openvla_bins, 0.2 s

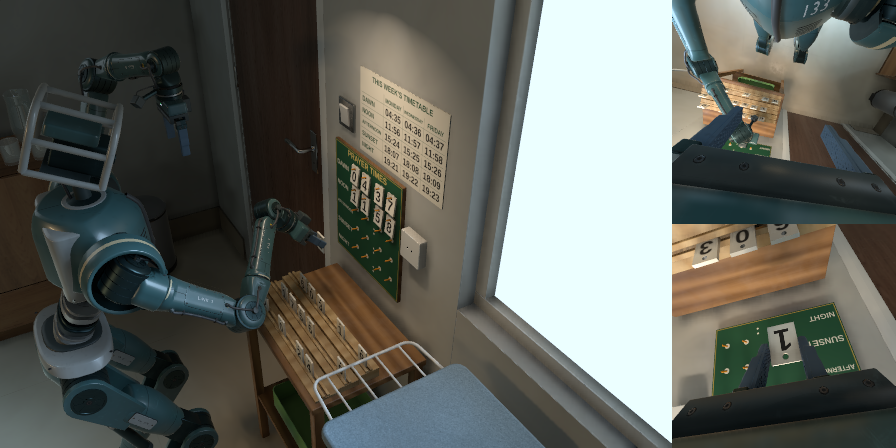R -53 47 1784, 64 40 66, -47 -48 74, 39. L -403 -209 1537, 2 83 55, -50 -47 73, 110. Camera 1930, -2 -83 -55

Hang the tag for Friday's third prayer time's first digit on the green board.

154 100 132 128 128 128 69 128 128 128 128 128 128 255
